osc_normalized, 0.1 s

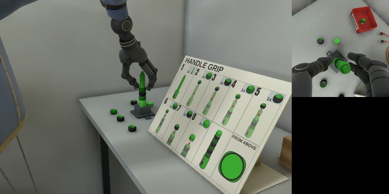R 589 281 130, 29 27 -92, 87 -47 14, 37, tips 0 -30 176, 15 28 178, -15 29 178. Camera 521 -776 431, 7 94 -32, 100 -8 0

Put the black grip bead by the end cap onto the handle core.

[0.000, -0.002, 0.102, 0.000, 0.000, 0.000, 0.52, 0.000, 0.000, 0.000, 0.000, 0.000, 0.000, 0.000, 0.000, 0.000]
